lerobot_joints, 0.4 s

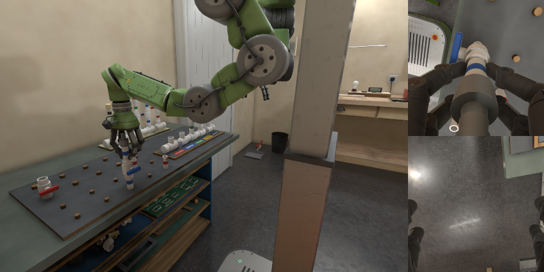R joints 62 -24 93 49 107 162 54, 262 -543 248, 0 -1 -100, 99 -16 0, 126, tips 18 -74 147, 18 74 147, -18 74 147, -18 -74 147. L joints 8 -33 76 64 54 -141 -119, 422 247 138, -3 0 -100, 97 26 -2, 16, tips 19 16 146, 18 -16 146, -18 -7 142, -18 6 143. Torso joints 783. Base. Camera -162 664 417, 52 -80 -31, -84 -54 -2
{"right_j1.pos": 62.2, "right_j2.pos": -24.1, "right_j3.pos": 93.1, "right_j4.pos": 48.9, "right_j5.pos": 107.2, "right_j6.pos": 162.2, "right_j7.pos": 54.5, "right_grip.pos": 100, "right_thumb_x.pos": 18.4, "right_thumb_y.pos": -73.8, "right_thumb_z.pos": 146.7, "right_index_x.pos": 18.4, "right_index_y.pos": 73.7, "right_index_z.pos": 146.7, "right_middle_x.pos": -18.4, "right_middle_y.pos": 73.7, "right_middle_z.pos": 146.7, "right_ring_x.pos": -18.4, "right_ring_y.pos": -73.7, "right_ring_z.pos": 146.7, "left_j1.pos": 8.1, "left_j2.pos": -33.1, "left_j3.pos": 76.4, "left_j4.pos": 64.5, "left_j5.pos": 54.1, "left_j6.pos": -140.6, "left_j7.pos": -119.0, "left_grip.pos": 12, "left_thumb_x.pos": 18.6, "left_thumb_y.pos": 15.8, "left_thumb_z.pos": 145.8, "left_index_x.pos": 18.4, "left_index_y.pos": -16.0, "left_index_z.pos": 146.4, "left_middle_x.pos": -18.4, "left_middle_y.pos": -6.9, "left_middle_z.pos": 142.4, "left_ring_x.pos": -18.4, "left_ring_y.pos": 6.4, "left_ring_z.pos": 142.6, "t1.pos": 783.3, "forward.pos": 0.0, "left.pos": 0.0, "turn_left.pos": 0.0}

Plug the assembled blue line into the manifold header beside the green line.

{"right_j1.pos": 62.1, "right_j2.pos": -24.1, "right_j3.pos": 93.2, "right_j4.pos": 48.9, "right_j5.pos": 107.1, "right_j6.pos": 162.3, "right_j7.pos": 54.5, "right_grip.pos": 100, "right_thumb_x.pos": 18.4, "right_thumb_y.pos": -73.8, "right_thumb_z.pos": 146.7, "right_index_x.pos": 18.4, "right_index_y.pos": 73.6, "right_index_z.pos": 146.7, "right_middle_x.pos": -18.4, "right_middle_y.pos": 73.6, "right_middle_z.pos": 146.7, "right_ring_x.pos": -18.4, "right_ring_y.pos": -73.6, "right_ring_z.pos": 146.7, "left_j1.pos": 8.1, "left_j2.pos": -32.1, "left_j3.pos": 73.4, "left_j4.pos": 65.1, "left_j5.pos": 52.1, "left_j6.pos": -137.9, "left_j7.pos": -121.0, "left_grip.pos": 0, "left_thumb_x.pos": 18.6, "left_thumb_y.pos": 7.4, "left_thumb_z.pos": 143.6, "left_index_x.pos": 18.4, "left_index_y.pos": -2.1, "left_index_z.pos": 141.3, "left_middle_x.pos": -18.4, "left_middle_y.pos": -4.4, "left_middle_z.pos": 141.4, "left_ring_x.pos": -18.4, "left_ring_y.pos": 3.8, "left_ring_z.pos": 141.6, "t1.pos": 783.1, "forward.pos": -0.1, "left.pos": 0.1, "turn_left.pos": 0.0}
